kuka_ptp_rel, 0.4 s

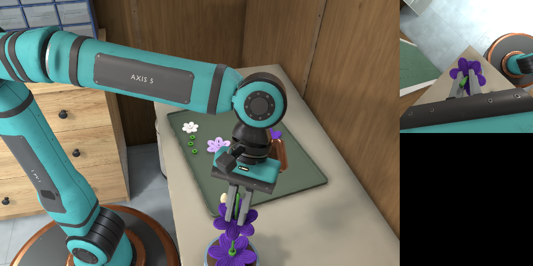R joints 37 -17 111 -25 89 -81, 335 -325 222, -29 -30 -91, -71 71 -1, 13. Camera 129 -660 785, 28 68 -67, 93 -38 -1

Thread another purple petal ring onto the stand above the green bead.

PTP_REL {A1 -0.02, A2 0.08, A3 2.76, A4 -0.07, A5 -2.57, A6 1.20}
GRIP(11.7)
